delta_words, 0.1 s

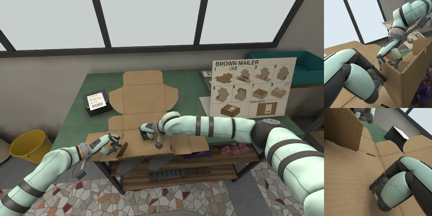R -76 560 342, -19 98 -4, -82 -14 56, 0, tips 18 37 68, 15 38 104, 5 36 63. L -161 515 277, 68 72 15, -40 54 -74, 0, tips 18 -37 67, 15 -39 104, 5 -37 63. Base. Head -6 41. Camera 1412, 1 72 69, 100 -1 0

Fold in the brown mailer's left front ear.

R right 1 down 7 tipaway 0t500500499i499507502m501499500 L right 14 down 6 near 2 tipnear 5 cw 6 tipleft 1t501499501i499495501m500500500 B500500500
